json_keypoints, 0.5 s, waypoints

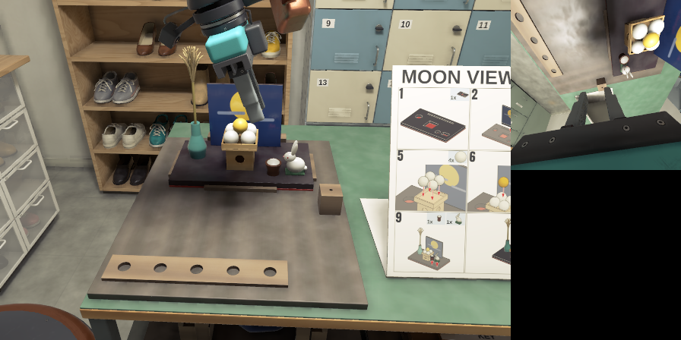R 532 340 203, 31 11 -94, -33 95 0, 31. Camera 729 -166 433, -31 79 -53, 93 36 0
{"arm": {"points": [494.9, 327.0, 316.4, 540.3, 316.3, 203.0, 523.7, 364.4, 203.2]}}

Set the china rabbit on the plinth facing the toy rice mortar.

{"arm": {"points": [490.7, 306.8, 331.5, 536.9, 295.7, 218.4, 520.4, 343.7, 218.3]}}
